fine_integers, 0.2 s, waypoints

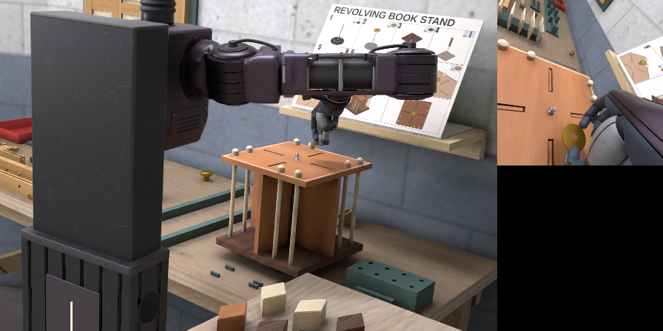R 448 -159 294, -1 -2 -100, 73 68 -2, 17, tips 14 17 91, 15 56 92, 5 38 55, -8 36 48, -18 35 44. Base. Camera -1036 -877 696, 82 50 -27, 53 -84 6
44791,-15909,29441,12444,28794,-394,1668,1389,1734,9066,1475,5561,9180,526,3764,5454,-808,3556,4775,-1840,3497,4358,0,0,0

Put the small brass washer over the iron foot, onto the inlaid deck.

44793,-11021,27515,12533,28671,88,153,1190,1934,8966,1560,5157,9004,527,3771,5455,-816,3477,4833,-1818,3499,4354,-6,3,3
